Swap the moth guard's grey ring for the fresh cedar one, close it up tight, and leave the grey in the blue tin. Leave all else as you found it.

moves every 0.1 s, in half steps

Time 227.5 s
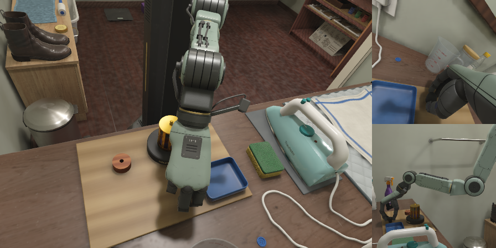C548 R522621309500600501493501400023t520534649i531576651m508575650r487552567e529571424

R500512500
R500510500t501509498i499493498m500497499
R500508502t500503499i500498499m500499499
Rt500499500i500501500m500501500
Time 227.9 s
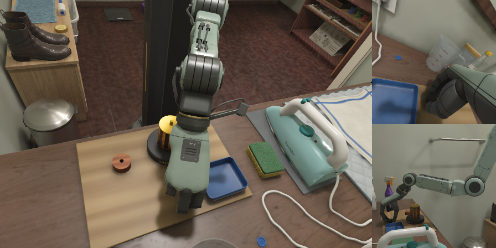C548 R522624309500600501493501400023t520533649i531576651m508576650r487552567e529571424

R500502500
Ri500501500m500501500
Rt500499500i500501500m500501500
Rt500497500i500503500m500504500
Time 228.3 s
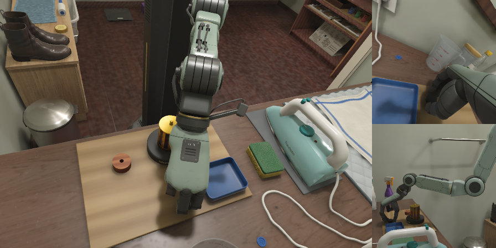C548 R522624309500600501493501400027t520532649i531578651m508577650r487552567e529571424

Rt500493500i499508500m500508500r500498503
Rt500492500i499509500m500509500r500497507
Rt500496500r500497508
Ri500502500r500499507
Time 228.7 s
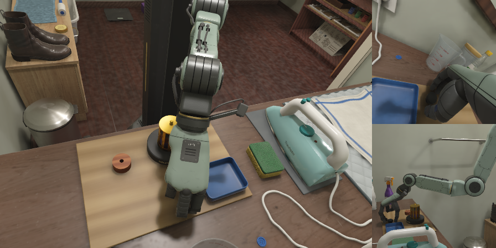C548 R522624309500600501493501400043t519525649i530587651m508587650r487549575e529571424

R500496500r500500505
R500476500i500499499
R500458500500502500500i500500499r500500502
R500456504496514500500t500499500i500501500m500501500
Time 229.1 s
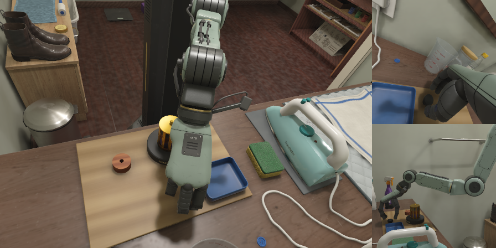C548 R522618309500600500491500400043t519525649i530587650m508587650r487549579e529571424

R500464508490526500500i500501500
R498470512488532499500t500498500i500502500m500503500
R495472516486534499500t500499500i500501500m500501500
R495476520488534498500t500497500i500503500m500503500
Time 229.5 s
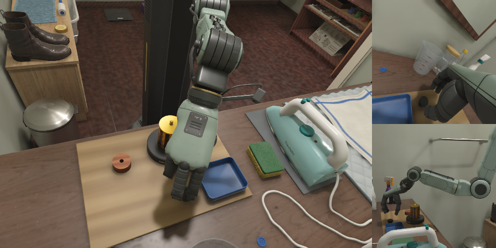C548 R521611312500600490466491406046t519524649i530589650m508589650r487549579e531573431

R491480522488534496500t500499500i500501500m501500500
R491484524488534496500t500496500i500504500m500503500
R491486528488534496500t500499500i500501500m500501500
R491484532488534494500t500496500i500504500m500504500
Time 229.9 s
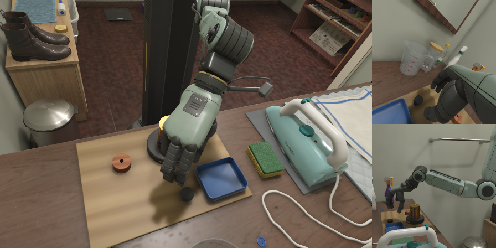C548 R519607317500598481442484420052t519521649i531592650m508592650r487549579e533575438

R491486534490534494500t500499500i500501500m500501500
R489488534490534496500t500496500i500503500m500503500
R489488536490534496500t500499500i500501500m500501500
R486486537490534494500t500496500i500504500m500504500
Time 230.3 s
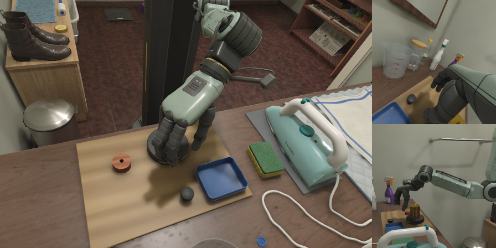C548 R517604325499596472423481439057t519518649i531594650m508594650r487549579e534577445

R488486538490536492500t500499500i500501500m500501500
R489488536492536492500t500497500i500503500m500503500
R489488530496534490500t500499500i500501500m500501500
R489488528499534488500t500498500i500502500m500502500
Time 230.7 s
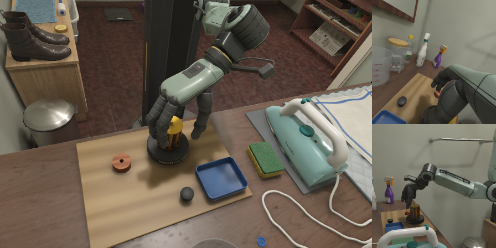C548 R514601332498594467408485463062t519516649i531597650m508597650r487549579e534577448

R489488530499534488500
R489486532499534488500t501498500i500502500m500502500
R489486534499534486500
R489486534499534486500t500498500
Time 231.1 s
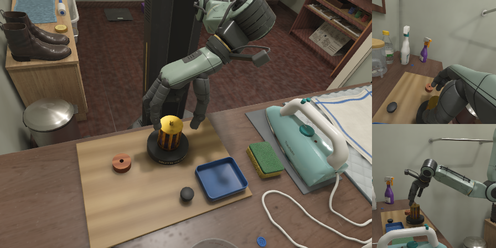C548 R511597339498594465401494489066t520514649i531599650m508599650r487549579e534577447

R489488532501532488500i500501500
R491490524500526492500
R493494516500518494500
R498498508502510496500
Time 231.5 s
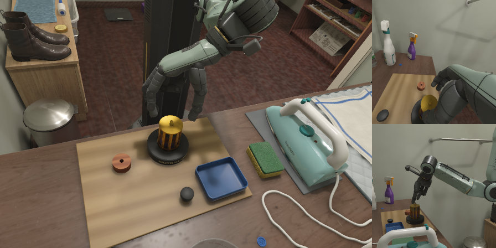C548 R510596344498594465400500507067t519513649i531599650m508599650r487549579e534577446

hold
hold
hold
hold
R500516498
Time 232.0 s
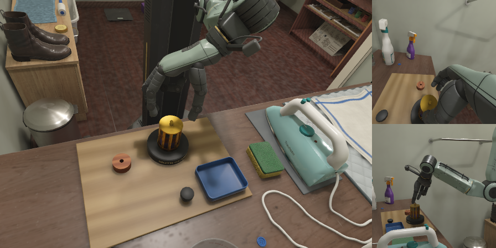C548 R510596344498594466400500508067t519513649i531599650m508599650r487549579e535577445

R502536498
R502546500
R500548500t500501500i500498500m500498500
R500536500t500504500i500496500m500497500
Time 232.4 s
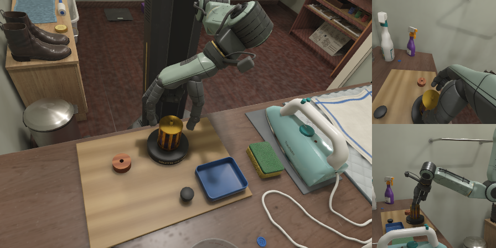C548 R510605344498594466400500508067t519513649i531599650m508599650r487549579e534577447

R500522502t500503500i500498500
R500510500t500500499
R500504500t500502500i500497500m500496500
R500502500t500505500i500493500m500493500
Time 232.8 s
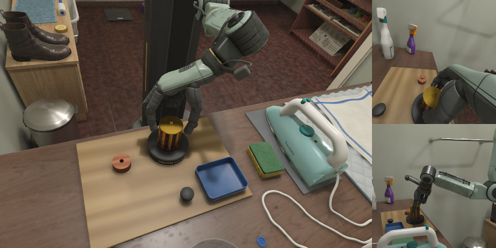C548 R510608344498594466400500508062t519515649i531596650m508595650r487549579e534577448

Rt500509500i500490500m500490500
Rt500510500i500489500m500497500
Rt500501499i500499499
Rt501505499i499499499m500497498r500500499
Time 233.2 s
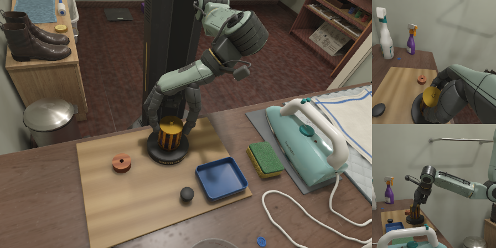C548 R510608344498594466400500508052t519519649i531590650m508591651r487549579e534577448

Rt501510498i499496499m500494498r500500496
R502496500t501511498i499494499
R500482500t501511499i500493500m500493499r500500496
R500464500i500493499r500500497
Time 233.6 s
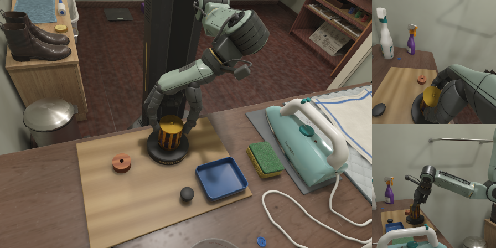C548 R510607344498594466400500508051t520521648i531590650m508590650r487549575e534577448

R500446500r500500497
R500434500t501512499r500501497
R500430500
R500432500i499495499r500501497
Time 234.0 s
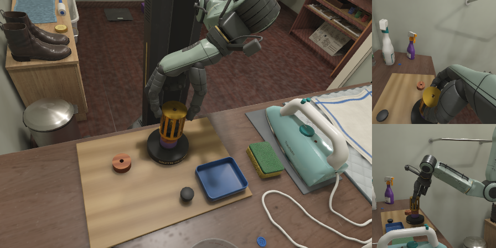C548 R510593344498594465400500508050t519520649i531589650m508589650r487550571e535576444

R500444500
R500462500r500501497
R500480500
hold
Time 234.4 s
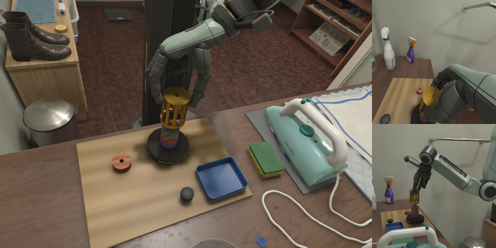C548 R510585344498594466400500508051t520520649i531589650m508589650r487551568e535576439

hold
hold
R499492484
R495486466
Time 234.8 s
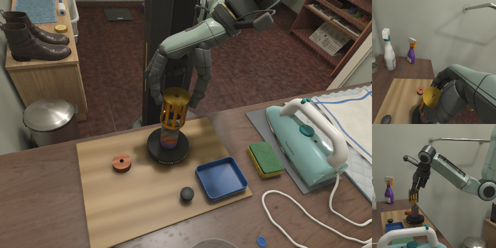C548 R509583342498594465400500508051t520520649i531589650m508589650r487551568e535575438

R492488442
R489498421502500500500
R488508413
R489522421
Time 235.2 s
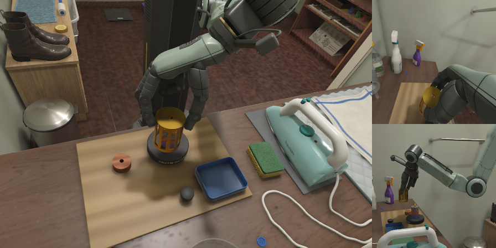C548 R507584325498594467400500508051t520520649i531589650m508589650r487551568e535571424

R494550446500498498500
R497576470
R499588486500500500500
R500588496
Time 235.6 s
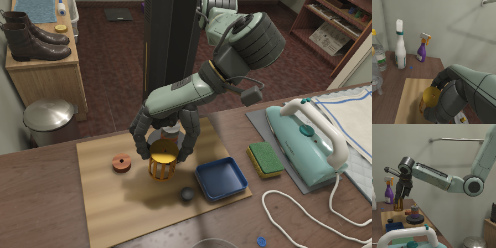C548 R506601318498595468400501507051t520520649i531589650m508589650r487551568e535570421

R500574498500500500500
R500556500
R500536502
R502520504
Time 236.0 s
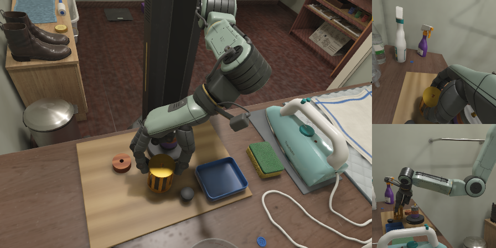C548 R506612318498595468400501507051t520520649i531589650m508589650r487551568e535571423

R502512502
R500512500t500509499i500496500m500496499r500501500
R500508500t500503500i500499500m500498500
Rt500499500i500501500m500501500r500499500
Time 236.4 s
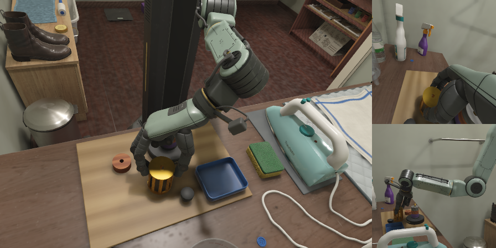C548 R506614318498595468400501507053t520519649i531590650m508590650r487551568e535571423

Rr500499500
Rt500499500i500501500m500501500
R500502500i500501500m500501500
Rt500497500i500503500m500503500
R500500500t500494500i500506500m500507500r500499503
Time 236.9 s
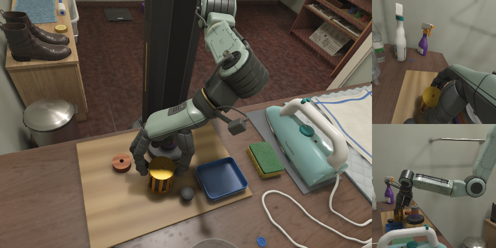C548 R506615318498595468400501507058t520516649i531593650m508593650r487550568e535571423

Ri500507500m500508500r500499506
Rt500497500r500500508
Ri500503500r500499507
R500492500r500499505
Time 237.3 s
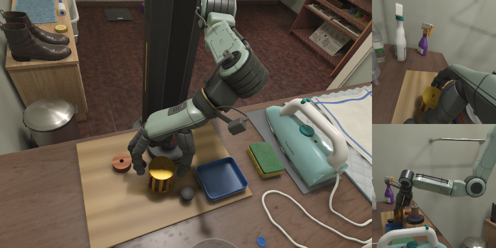C548 R506614318498595468400501507068t519512649i531599650m509600650r487549577e535571423

R500480500r500499503
R500466500r500500502
R500456500m500499500
R501450512502500500500t500503500i500497500m500497500r500500501
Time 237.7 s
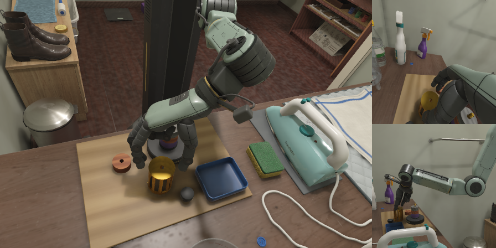C548 R506606318498595468400501507068t519512649i531599650m509599650r487549579e535571423

R505446528i500498500m500498499
R508456550t500507500i500496500m500496499r500500498
R509472570t500501500m500497500r500499500
R511484581502500500500t500503500i500496500m500496500r500500501
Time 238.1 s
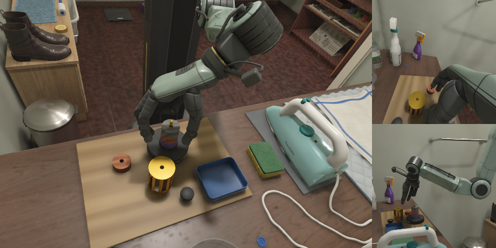C548 R508598331498595469400501507059t520517649i531595650m508595650r487548579e535573429

R511488579504500500500i500498500m500499500r500500501
R509492562506500500500t500507499i500497500m500498499r500501498
R506496544506500500500t500502500i500499500m500499500r499500500
R503498526t500502500i500498500m500498500r500500501
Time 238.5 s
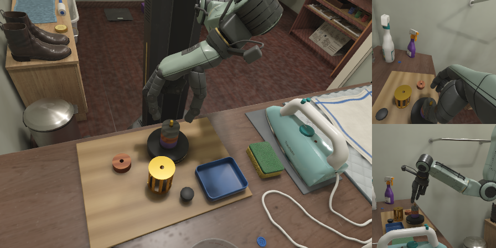C548 R510596343498596471400500507053t520521649i531593650m508593649r486548579e535576440

Rt500498500i499500500m500500501
Rt500499500i499500500
Ri500501500
Ri501500500
R500510500
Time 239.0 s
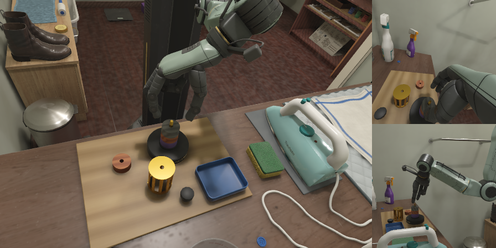C548 R510596344498596472400500507054t519520649i531593650m508593650r487549580e535576440

R500526500
R500540502
R502544500m500499500
R502538500t500504500i500496500m500496500
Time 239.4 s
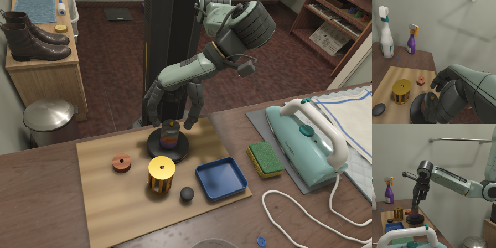C548 R510604344498596472400500507054t519520649i531592650m508593650r487549580e535576443

R500526500i500498500m500498500r500500499
R500514500t500508499i499496500m500496499r500500496
R500506502t500502500i500498500m500497500r500499500
Rt500503500i500494500m500494500r500500501
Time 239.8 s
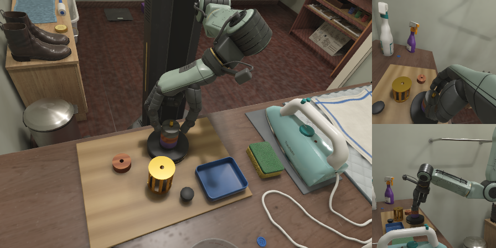C548 R510607344498596472400500507043t520525648i531588650m508588650r487548579e534577444

R500500500t500505500i500492500m500492500
Rt500509500i500490500m500490500
Rt500499500i500499500m500499500
Rt500504499i499499499m500499499r500500499
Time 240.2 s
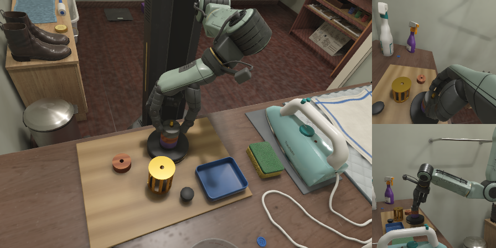C548 R510607344498596472400500507039t519526649i531584651m508584651r487549580e534577444

Rt501508498i499497499m500498498r500500497
Rt501511498i499495499m499496498r500500496
R500490500
R500472500t501510498i500493498m500494498r500500497
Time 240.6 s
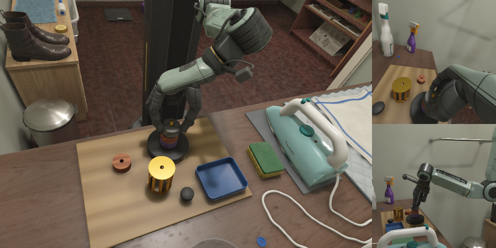C548 R510606344498596472400500507037t520528648i530584650m508584650r487549576e534577444

R500454500m500494499r500500497
R502442500r500500497
R516450489i499494499m500495499r500501497
R541466472
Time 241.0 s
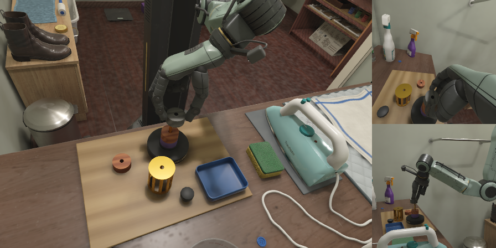C548 R512595342498596472400500507037t520527648i531583650m508583650r487549572e535576440

R562500461r500501497
R572534453
R574554451r500501497
R574558451
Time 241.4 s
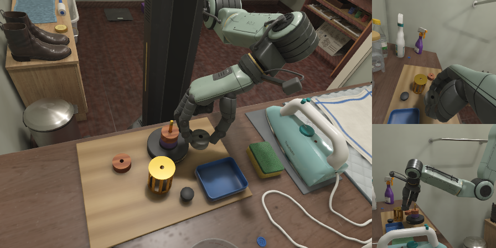C548 R528603332498596472400500507037t520527648i531583650m508583650r487550568e540573431

R574558453
R574556453
R564548459
R547534470
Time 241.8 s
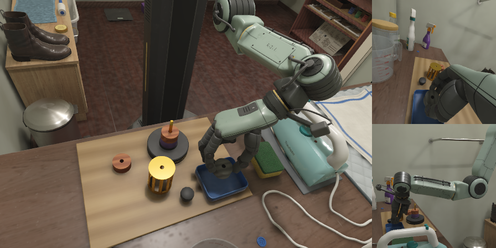C548 R543614322497596472400500507037t520527648i531583650m508583650r487551568e546569421

R527520483
hold
hold
hold
